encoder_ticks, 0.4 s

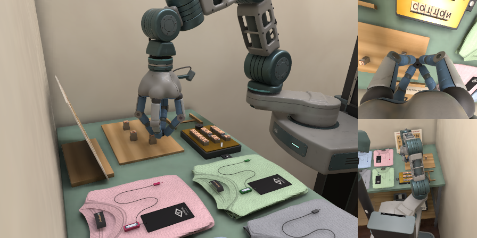R joints 30 -53 22 96 0 61 -48, 576 78 69, 1 0 -100, 32 95 0, 19, tips 0 -19 156, 19 0 156, 0 19 156, -19 0 156. Torso joints 542. Base. Camera 650 701 353, -18 -91 -37, -98 19 2
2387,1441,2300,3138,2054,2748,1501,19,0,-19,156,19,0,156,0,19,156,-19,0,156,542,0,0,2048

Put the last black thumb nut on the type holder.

2449,1243,2142,3361,2049,2692,1097,3,0,-7,150,1,0,146,0,1,146,-1,0,146,542,0,0,2048
